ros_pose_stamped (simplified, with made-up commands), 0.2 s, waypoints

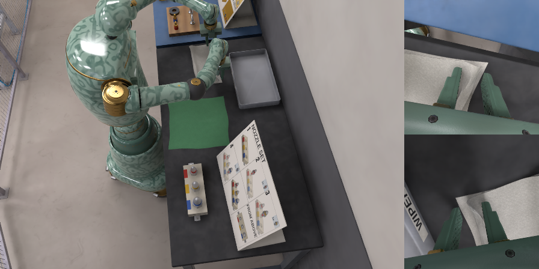R 505 63 24, -1 0 -100, -100 -1 1, 30. L 500 303 24, 0 -2 -100, 100 0 0, 30. Base. Camera 352 -1054 1402, 2 50 -87, 99 -12 -4
right_pose: {position: {x: 0.5049, y: 0.0633, z: 0.0245}, orientation: {x: 0.710, y: -0.704, z: -0.004, w: 0.005}}
right_gripper: {position: 0.0299}
left_pose: {position: {x: 0.4996, y: 0.3033, z: 0.0238}, orientation: {x: 0.705, y: 0.709, z: -0.006, w: 0.006}}
left_gripper: {position: 0.0295}
base: {forward: 0.0000, left: 0.0000, turn_left: 0.000}

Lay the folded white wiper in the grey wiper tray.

right_pose: {position: {x: 0.5370, y: 0.0638, z: 0.0247}, orientation: {x: 0.710, y: -0.704, z: -0.003, w: 0.002}}
right_gripper: {position: 0.0339}
left_pose: {position: {x: 0.5320, y: 0.3036, z: 0.0248}, orientation: {x: 0.705, y: 0.709, z: -0.004, w: 0.009}}
left_gripper: {position: 0.0336}
base: {forward: 0.0001, left: 0.0003, turn_left: 0.000}
